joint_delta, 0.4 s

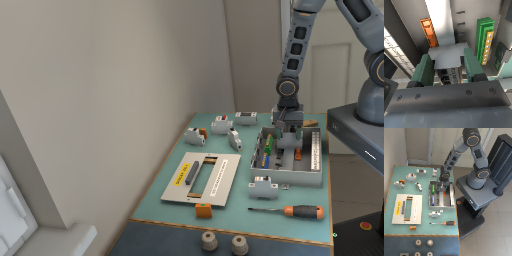R joints 27 25 142 0 13 -88, 305 -126 72, 0 0 -100, 87 -50 0, 54. Torso joints 547. Base. Camera 739 798 703, -10 -87 -49, -97 20 -16

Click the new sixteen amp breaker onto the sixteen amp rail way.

R494432507499561506507 B500500500
